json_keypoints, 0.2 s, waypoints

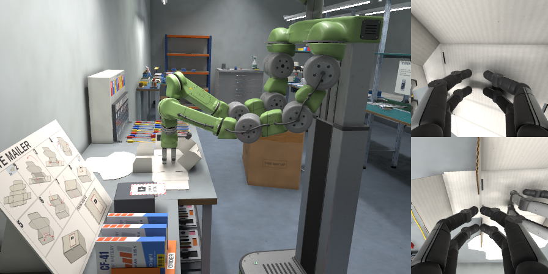R 576 -200 83, 17 -1 -98, 5 100 0, 2, tips 19 -9 146, 18 9 146, -18 8 146, -18 -8 146. L 570 -94 19, -1 -38 -92, 5 92 -38, 20, tips 18 14 143, 18 -22 147, -18 -22 147, -18 15 144. Base. Camera 639 1260 478, -16 -95 -26, -99 16 3
{"right": {"points": [554.9, -198.5, 200.7, 575.2, -210.6, 82.5, 576.2, -188.9, 82.5], "thumb": [19.1, -8.8, 146.2], "index": [18.4, 8.8, 146.2], "middle": [-18.4, 8.0, 145.9], "ring": [-18.4, -7.8, 145.9]}, "left": {"points": [571.4, -47.9, 129.7, 571.4, -75.2, 11.2, 569.4, -111.9, 26.3], "thumb": [18.2, 14.0, 142.6], "index": [18.4, -21.7, 146.7], "middle": [-18.4, -21.9, 146.8], "ring": [-18.4, 14.7, 144.0]}, "base": [0.0, 0.0, 0.000]}

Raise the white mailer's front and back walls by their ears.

{"right": {"points": [598.8, -198.4, 217.8, 618.9, -218.8, 99.7, 620.8, -180.4, 99.6], "thumb": [18.1, -19.8, 146.2], "index": [18.4, 19.8, 146.2], "middle": [-18.4, 19.0, 145.9], "ring": [-18.4, -18.8, 145.9]}, "left": {"points": [569.1, -48.4, 118.3, 568.1, -72.1, -1.7, 566.0, -116.0, 16.4], "thumb": [18.3, 22.0, 146.2], "index": [18.4, -21.4, 146.2], "middle": [-18.4, -21.8, 146.8], "ring": [-18.4, 21.7, 146.6]}}
